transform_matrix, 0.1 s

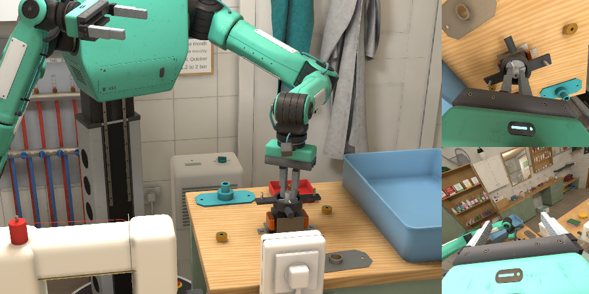R 500 -167 505, 73 68 -7, 67 -72 -17, 110. L 649 148 99, 1 -1 -100, -82 -58 0, 14. Base. Camera 1683 -671 733, -79 48 -37, 52 85 0
right matrix: 0.170 0.667 0.725 0.500 -0.077 -0.725 0.685 -0.167 0.982 -0.173 -0.071 0.505; gripper: 0.110
left matrix: 0.576 -0.817 0.007 0.649 -0.817 -0.576 -0.011 0.148 0.013 0.001 -1.000 0.099; gripper: 0.014
base: 0.000 0.000 0.000

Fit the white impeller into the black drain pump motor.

right matrix: 0.171 0.667 0.725 0.500 -0.077 -0.725 0.685 -0.167 0.982 -0.173 -0.072 0.504
left matrix: 0.577 -0.817 0.004 0.649 -0.817 -0.577 -0.011 0.147 0.012 0.003 -1.000 0.100; gripper: 0.034
